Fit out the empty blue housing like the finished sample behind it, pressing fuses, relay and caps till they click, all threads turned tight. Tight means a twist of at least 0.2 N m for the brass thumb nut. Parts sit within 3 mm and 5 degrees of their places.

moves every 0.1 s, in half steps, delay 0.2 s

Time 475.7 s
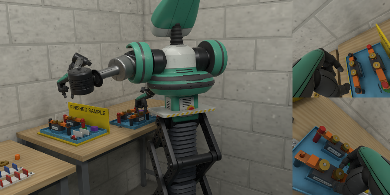C511 R490608661495600503420494560020t515523624i515571626m507544574r490540566l479540559e582529685 L395569612500600500592500460017t515476624i515431625m507456574r490460566l478461559e436537520

R500500500498466499500
R500498500497478501500
hold
R502500501500500500500
hold
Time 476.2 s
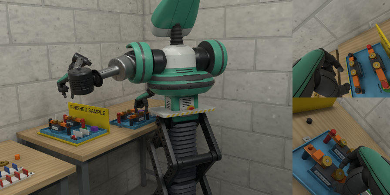C511 R490608662495600502409495541020t515523624i515571626m507544574r490540566l478539560e586526686 L395569612500600500592500460017t515476624i515431625m507456574r490460566l478461559e436537520

Rt500502500i500496499
Rt500504500i500493499
R498500499t500504500i500494500
Rt500504500
Rt500504500i500502500
Rt500504500
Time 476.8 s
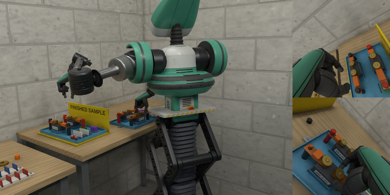C511 R490608661495600502409495541013t515527624i515566626m507544574r490540566l478539560e586526685 L395569612500600500592500460017t515476624i515431625m507456574r490460566l478461559e436537520

Rt500506499i501492498
Rt502521493i503475492m500500498r500501498l501501498
Rt504534485i506463484m500500497r500500497
Rt505538481i508462480m500500497r500500497l501500497
Rt505539481i508462480m500500497r500500497l500500497
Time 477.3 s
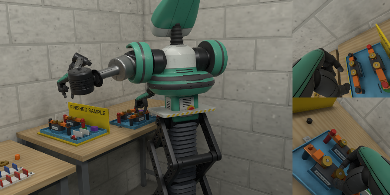C511 R490608661495600502409495541009t515530624i515564625m507544572r490540564l479540558e586526685 L395569612500600500592500460017t515476624i515431625m507456574r490460566l478461559e436537520

Rm500500497r500500497
Rt504538481i508461479m500500497r500500497l500500498
Rm500500497r500500497l501501498
hold
Rm500500497r500501497l500501498
hold
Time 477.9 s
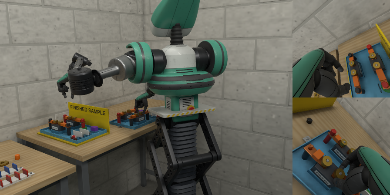C511 R490608661495600502409495541008t515531624i515564625m507544566r490540558l479541553e586526685 L395569612500600500592500460017t515476624i515431625m507456574r490460566l478461559e436537520

Rm500500497l500501498
hold
R500500500500506500500m500501498r499501499l500501499
R502500501500512500500
R502500501500516500500
R500500500500516500500r500502499
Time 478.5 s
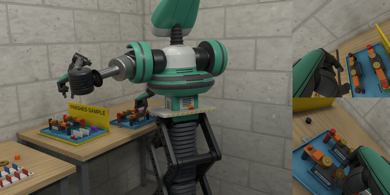C511 R490608661495600502411495545008t515531624i515564625m507545563r490542556l478542551e585527685 L395569612500600500592500460017t515476624i515431625m507456574r490460566l478461559e436537520

R500500500500516500500
R502498501500516500500
R502500501500516500500
R502500501502516501500
R502500501502516501500
